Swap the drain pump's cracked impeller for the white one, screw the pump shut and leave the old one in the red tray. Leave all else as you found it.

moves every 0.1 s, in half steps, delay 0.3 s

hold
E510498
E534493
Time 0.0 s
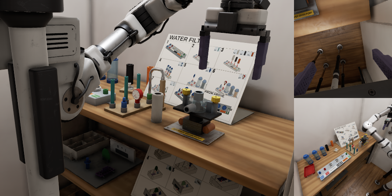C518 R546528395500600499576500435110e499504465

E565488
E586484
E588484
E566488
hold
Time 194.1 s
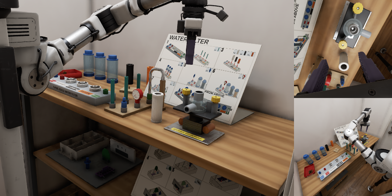C518 R535536463500600500490500401060e464509510

hold
hold
hold
hold
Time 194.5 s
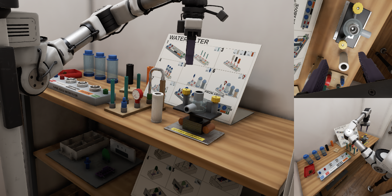C518 R535536463500600500490500401060e464509510

hold
hold
hold
hold
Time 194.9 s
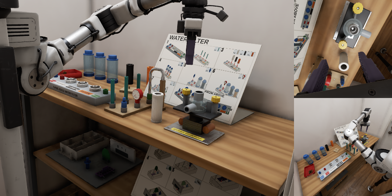C518 R535536463500600500490500401060e464509510

done
